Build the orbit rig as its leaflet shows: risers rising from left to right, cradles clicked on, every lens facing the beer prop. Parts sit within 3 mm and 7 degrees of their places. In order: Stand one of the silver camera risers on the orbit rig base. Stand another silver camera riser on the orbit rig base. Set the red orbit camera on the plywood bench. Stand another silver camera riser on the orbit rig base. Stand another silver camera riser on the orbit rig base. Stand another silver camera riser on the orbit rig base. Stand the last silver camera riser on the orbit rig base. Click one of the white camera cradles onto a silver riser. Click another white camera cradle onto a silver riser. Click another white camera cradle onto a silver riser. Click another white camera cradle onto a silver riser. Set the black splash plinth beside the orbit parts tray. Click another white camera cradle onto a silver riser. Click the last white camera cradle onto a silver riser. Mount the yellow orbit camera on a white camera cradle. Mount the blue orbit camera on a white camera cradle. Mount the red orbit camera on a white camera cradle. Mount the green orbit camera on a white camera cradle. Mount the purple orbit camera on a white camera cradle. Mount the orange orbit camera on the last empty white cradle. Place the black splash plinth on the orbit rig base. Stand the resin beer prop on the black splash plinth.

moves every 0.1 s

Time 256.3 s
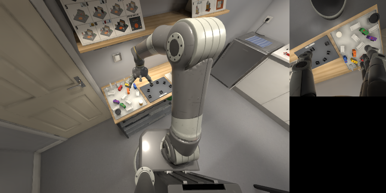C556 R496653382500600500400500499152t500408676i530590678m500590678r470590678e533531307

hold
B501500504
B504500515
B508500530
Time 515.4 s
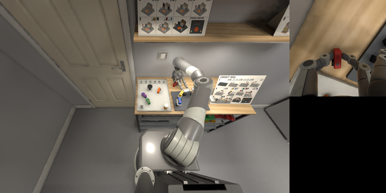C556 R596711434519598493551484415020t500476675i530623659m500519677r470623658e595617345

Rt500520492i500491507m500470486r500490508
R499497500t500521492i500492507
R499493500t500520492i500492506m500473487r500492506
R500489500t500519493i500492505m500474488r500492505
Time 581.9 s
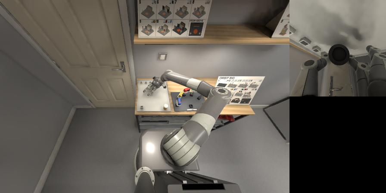C556 R521707418450584523454497411016t500479676i530594676m500517678r470600674e615622328

hold
R505499495495499493500
R510498489490499485500r500498501
R511498487485500477500m500488496e465454530
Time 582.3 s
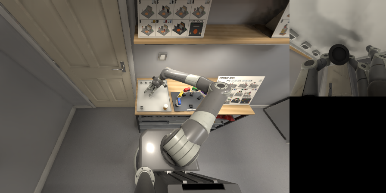C556 R524707415464592514454495411015t500479676i530594676m500517678r470599675e611614332

R512498487480500470500t500510496m500485494e445452539
R511498489479499469500t500511496m500483494e433461541
R509498490480499470500t500512495m500482492e429476537
R509499490480500470500t500513495m500480492e425492534
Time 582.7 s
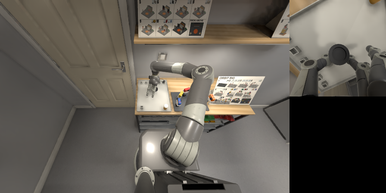C556 R530706409507599485451490413015t500479675i530594676m500517678r470598675e586598348

R510501489480500470500e423507531
R510504489480499471500r500499500e425518524
R510508489483499475500e436525517
R509510490487499480500e452528510
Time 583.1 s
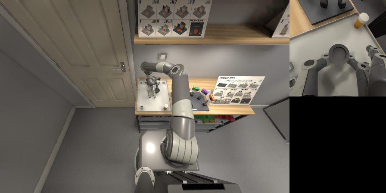C556 R536709403543581460447487416015t500479675i530594676m500517678r470597675e557605358

R507512493493500488500r500498501
R504513495497500494500r500497501
hold
R501502499
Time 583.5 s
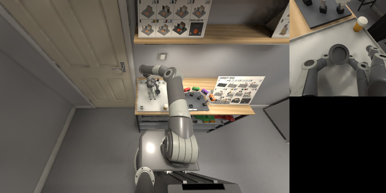C556 R537712402549576457446487417015t500479675i530594676m500517678r470594677e549611359

hold
hold
hold
R500502500t500508497m500487495
R500504501t500502499m500497499
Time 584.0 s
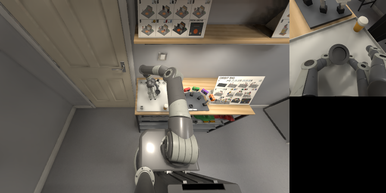C556 R537713402549576457446487417015t500479675i530594676m500517678r470594677e549611359

R500505500t500501500m500499500
R500504500t500501500
R500503500t500500501i500530481m500499500r500530481
R500502500t500501500i500518490m500497499r500517491
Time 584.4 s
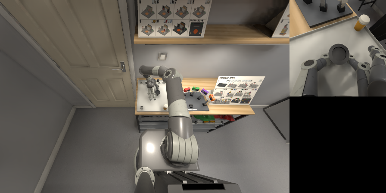C556 R537715402549576457446487417018t500478676i530608670m500519678r470607670e549613359

Ri500503498m500499500r500503498
Rt500500499i500484509m500501500r500481510
Rt500498500i500483509m500502500r500484509
Rt500496500i500489506m500504500r500490505
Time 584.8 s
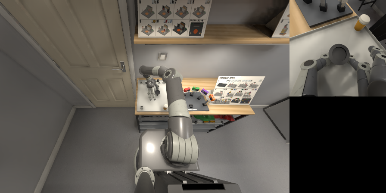C556 R537715402549576457446487417020t500477676i530598674m500520678r470597675e548613359

Rt500495500m500505500
Rt500488500i500512494m500513500r500513493
Rt500481500i500517491m500519500r500520489
Rt500477500i500517490m500523500r500522487
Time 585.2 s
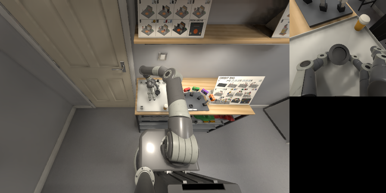C556 R537715402549576457446487417047t500464676i530608670m500534679r470609669e549613359

Rt500483500i500516489r500516489
Ri500514490r500511491
Rr500507494
Ri500506495
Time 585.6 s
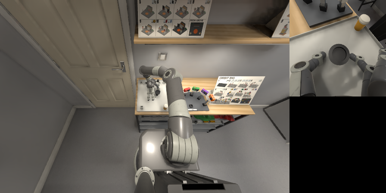C556 R537715402549576457446487417073t500451676i530622659m500547678r470623659e549613359

Rr500503498
hold
Ri500501499
hold
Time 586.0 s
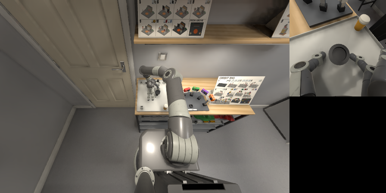C556 R537715402549576457446487417073t500451676i530624657m500547678r470623658e549613359

hold
R501498499503500503500r500502498
R501495499506500507500
R503490499509500512500
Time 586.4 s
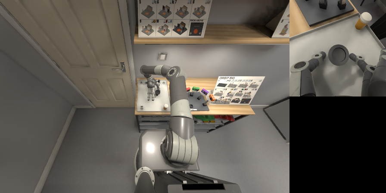C556 R537714402543581462447488416073t500451676i530625657m500547678r470623659e554609358

R504488498512499516500
R504486498515499520500e566468478
R503485497516500522500e571475471
R503485497516500521500e567483467
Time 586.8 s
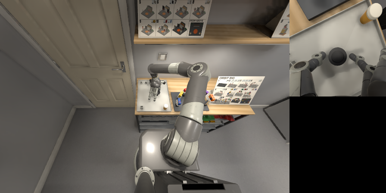C556 R538708401518597483451493413073t500451676i530625657m500547678r470623659e580596350

R503487498514499519500
R502490499510500515500
R502494499507500510500
R501498500503500505500
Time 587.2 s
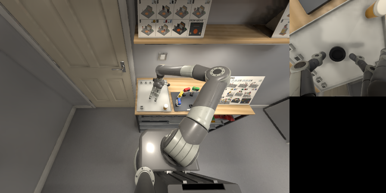C556 R539705401499600497453497412073t500451676i530625657m500547678r470623659e599592338

hold
R500500500
hold
hold
hold
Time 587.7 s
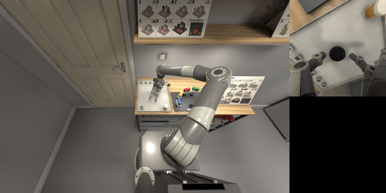C556 R539704401499600497453496412073t500451676i530625657m500547678r470623659e600593338

R500503500
R501505500500499500500
R501505499
R500505500
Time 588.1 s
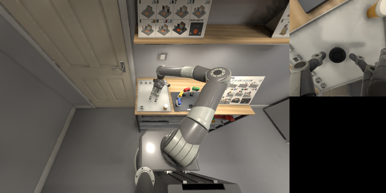C556 R539706401499600497453496412073t500451676i530625657m500547678r470623659e600594338

R499504500
R499502500
R500501500
hold
Rt500508500m500492500r500502498
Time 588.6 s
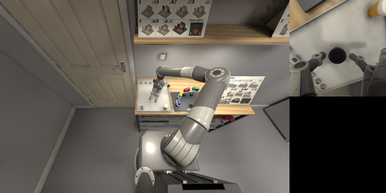C556 R539708401499600497453496412073t500451676i530625657m500547678r470623659e600595338

R500500500t500512500m500488500
Rt500512500m500488500
Rt500504499m500495499r500502498
Rt500511498i500495504m500484496r500499500
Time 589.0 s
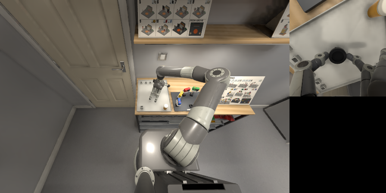C556 R539708401499600497453496412054t500460676i530625657m500537679r470622660e600595338

Rt500516496i500493506m500475493r500496504
R501498500t500517496i500493506m500475493r500493506
R501494500i500492506m500477494r500493505
R500490500t500514497i500492506m500480495r500493505
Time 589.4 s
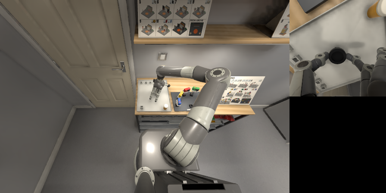C556 R539706401499600497453496412050t500461676i530617663m500535678r470615665e600594338

R499486500t500513497i500492506m500481495r500493505e503495496
R499486500i500492505m500482495r500493505e502493496
R500489499t500512498i500492505m500483496e500494498
R500493500i500492505r500498501e500497499
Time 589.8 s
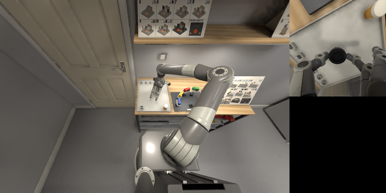C556 R539701401499600497453497412050t500461676i530607670m500535678r470607671e601591336

R500497500i500492505r500501499e500498499
Rt500512497i500493504
Rt500511497i500496502m500484496
hold
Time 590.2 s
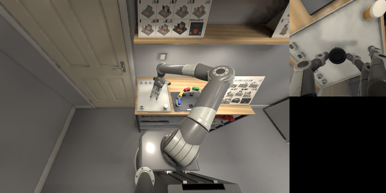C556 R539700401499600497453496412050t500461676i530599675m500535678r470603673e601590336

Ri500498500
hold
Rt500512498i500497501m500483496
hold
R500492500
R501479500
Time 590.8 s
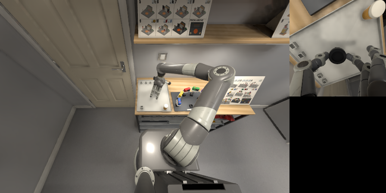C556 R539697401498600497453496412050t500461676i530596676m500535678r470603673e600589336

R506466497
R514457493e509473480
R526457489e517476473
R540465483e524479465
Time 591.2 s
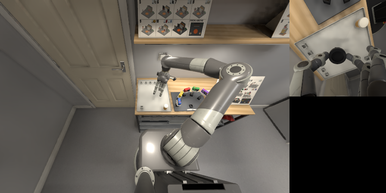C556 R548680397499600497453497412050t500461676i530595676m500535678r470603673e605579327

R550476479t500511497i500499500m500484496e527485461
R555487477e528490458
R557493476499497500500e528497458
R557496475499492500500e528503458
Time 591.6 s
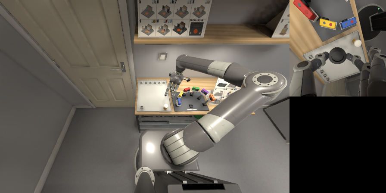C556 R572674387498600497457497410050t500462675i530594676m500535678r470603673e617574309

R557497475499487500500e526507459
R556497476499483500500e524511460
R556497476499482500500e522514461
R556498476499481499500t500512498m500483496e519515462
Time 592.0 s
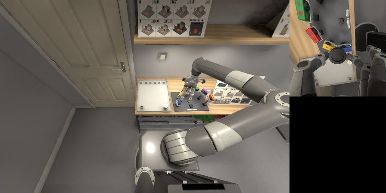C556 R597673376499600496482496402050t500462675i530594676m500535678r470603673e628579290

R554503477499482499500e517518465
R551510478499486499500e515520468
R545521481499490500500e513524474
R535534485500495500500e511528483
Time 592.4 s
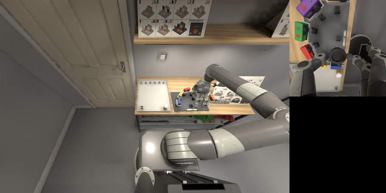C556 R618680367499600496502496400050t500462676i530594676m500535678r470603673e635588276

R522542491500498499500e509530492
R510544496e507530499
R502538499e504524504
R499527500e502516504
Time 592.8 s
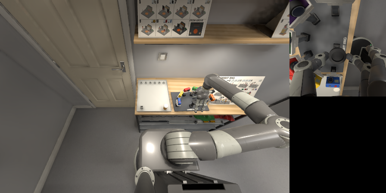C556 R623697365500600495503495400050t500462676i530594676m500535678r470603673e639601274

R498516500e501509503
R499506500e501505500
Rt500511497m500484496e500501501
hold
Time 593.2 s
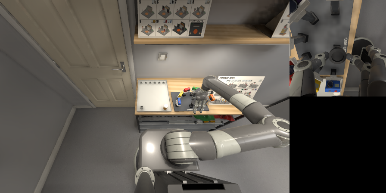C556 R623700365501600495503495400050t500462676i530594676m500535678r470603673e639604274

hold
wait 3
R499501501t500512498m500482496
R499503501499500500500
R499504501
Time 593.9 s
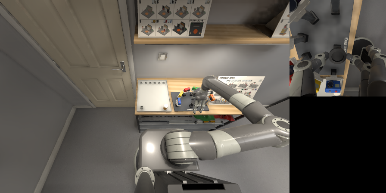C556 R623700365501600495503495400050t500462676i530594676m500535678r470603673e639604275

R499504500
R500504499
R500504500t500511498m500483496
hold
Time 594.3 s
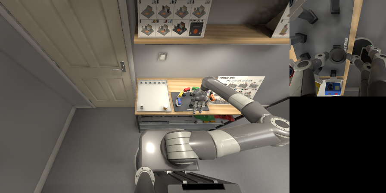C556 R623702365500600495503495400050t500462676i530594676m500535678r470603673e639605276

R500501500
hold
hold
Rm500484496
Rt500510498
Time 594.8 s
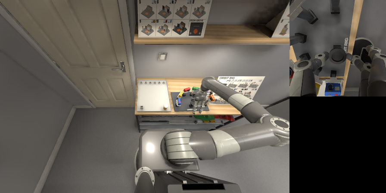C556 R623703365501600495503495400051t500462676i530594676m500535678r470603673e639605276

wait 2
R500502500
R500504500
R500505500
R500505500
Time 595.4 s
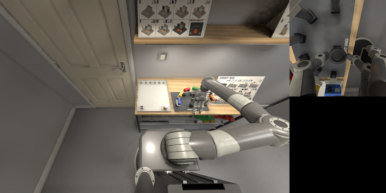C556 R623704365501600495503495400051t500462676i530594676m500535678r470603673e639606276

R500504500
Rt500508498m500488497r500504498
R500501500t500503499m500496499r500501499
Rt500499500m500501500r500499500e501506498
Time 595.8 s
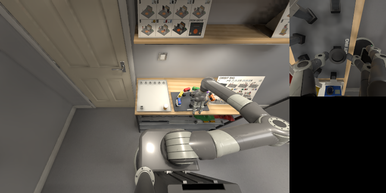C556 R623705365501600495503495400051t500461676i530594676m500536678r470605672e639606276

Rt500498500m500502500r500499501
Rt500496500m500503500
Rt500495500m500504500
Rt500493500i500514493m500507500r500510494
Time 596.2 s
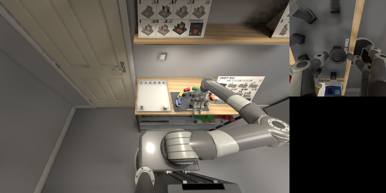C556 R623706365501600495503495400058t500458676i530594676m500539678r470604673e639608276

Rt500495500i500520489m500505500r500511492
Rr500517488
Ri500515489
Ri500512491r500510492
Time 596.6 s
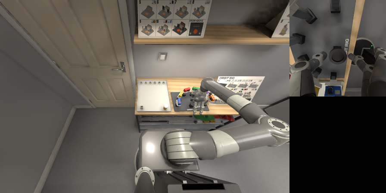C556 R623706365501600495503495400067t500454676i530614665m500544678r470618662e639608276

Ri500510492r500506495
hold
hold
R496486500
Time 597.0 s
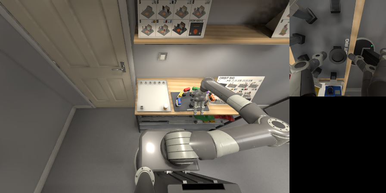C556 R623706365501600495503495400067t500454676i530624658m500544678r470624657e639608276

R491473499i500501499
R480467498500501500500e496475500
R468468497t500504500m500496500e495475501
R455474497500502501500t500505500i500499501m500493499r500499501e493473507
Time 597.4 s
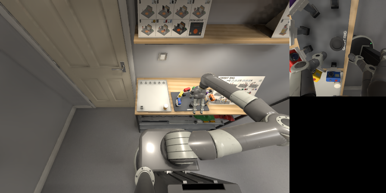C556 R614692364501600495502495400066t500454676i530624657m500543678r470624657e638597275

R446481496500503501500t500503500i500501500m500497500r500500499e492476512
R440487496500503500500t500506500i500498502m500491499r500499501e491479518
R438492495500504500500t500501500i500501500m500501500r500501499e490482523
R437496496500504501500e489485527
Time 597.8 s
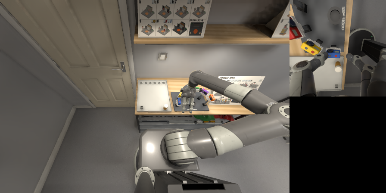C556 R588686362501600496496496400054t500459676i530624657m500536677r470624657e634587283

R438500496500503501500m500504501e488488530
R445506496500503501500e488494531
R452514496500502501500e489502532
R464523497500501501500e492510529
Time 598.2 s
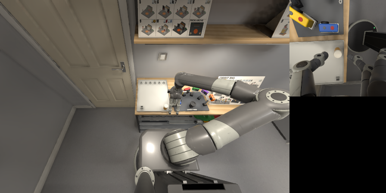C556 R564689360500600496491496400059t500458676i530623658m500540678r470625657e628583297

R475529498e495518525
R487526499e499518516
R495520500e501514508
R499510500
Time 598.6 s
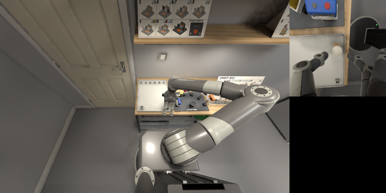C556 R556700360500600496491496400059t500458676i530623658m500540678r470625657e626590306

hold
R500500500
hold
hold
hold
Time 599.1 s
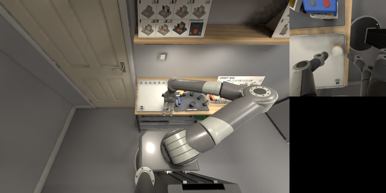C556 R556701360500600496491496400059t500458676i530623658m500540678r470625657e626591306

R500507500
R500515500
R500518500e502515504
R500518501e503515503
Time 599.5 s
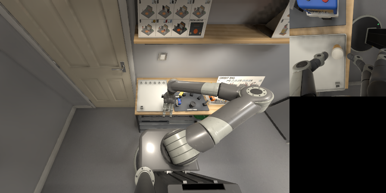C556 R556706360500600496491496400059t500458676i530623658m500540678r470625657e627595307

R500515500e502512503
R500510500
R500506500
R500503500
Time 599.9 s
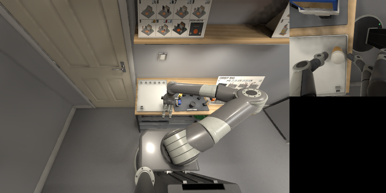C556 R556711360500600496491496400059t500458676i530623658m500540678r470625657e627599309

R500501500
hold
Rt500504500m500495500
Rt500512500m500488500
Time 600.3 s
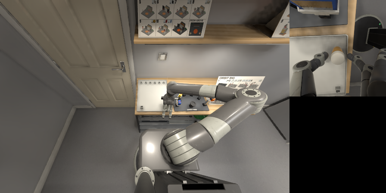C556 R556711360500600496491496400056t500459676i530623658m500538678r470625657e627599309

Rm500488500
Rt500507500m500494500
Rt500506499i500500499m500490498r500498502
Rt500512496i500497503m500480493r500493506
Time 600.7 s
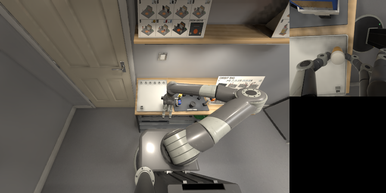C556 R556711360500600496491496400038t500468676i530622660m500529678r470624657e627599309

R500499500t500519494i500493506m500470489
R500497500t500518494i500492506m500473490r500493506
R500493500t500518494i500491507r500492506
R500490500t500518495i500493505m500475491r500492506
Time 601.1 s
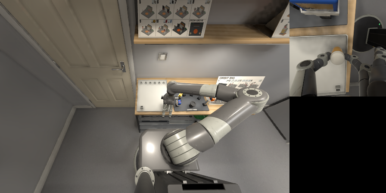C556 R556709360500600496491496400035t500469675i530613667m500527677r470615665e627597308

R500488500t500517495i500493505r500492506
R500489500i500496503r500492505e501494496
R500491499t500516495i500496502m500476491
Ri500499501m500476492r500497502
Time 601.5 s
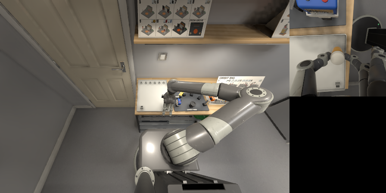C556 R556705360500600496491496400035t500469675i530607671m500527677r470606671e627594307

R500499500r500496502
Ri500497502r500495503
Ri500498501m500477492r500497502
Rt500515496i500499500r500497501
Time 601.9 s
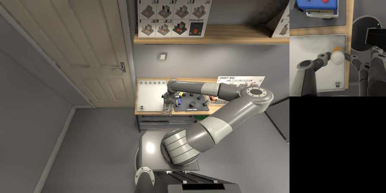C556 R556705360500600496491496400035t500469675i530605672m500527678r470603673e627594307

Ri500500499
Ri500498501r500499500
Ri500495503r500497501
R500497500i500493503r500496502
